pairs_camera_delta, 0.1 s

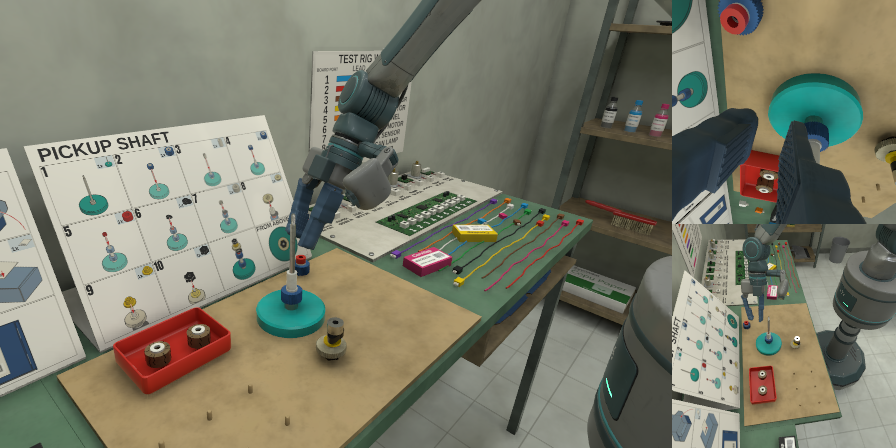R -49 27 745, -41 91 6, 66 34 -67, 20. Base. Camera 1248, 6 -91 -41

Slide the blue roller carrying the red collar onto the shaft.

position x=-3 y=-10 z=+6 rotation rx=+2.5 ry=+18.8 rz=+2.6 grip=+19 | base forward=+0 left=+0 turn_left=+0.0
